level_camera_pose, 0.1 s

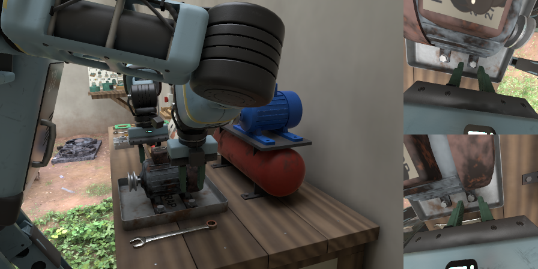R -33 307 662, -5 99 15, 95 0 31, 33. L -156 311 801, 6 99 -16, -95 1 -31, 33. Base. Camera 378, -1 26 97, 100 2 0
R492577415495599515595500531033 L461578450506599484405501469033 B500500500

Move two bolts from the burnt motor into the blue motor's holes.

R492579416495599515595500531033 L460580450
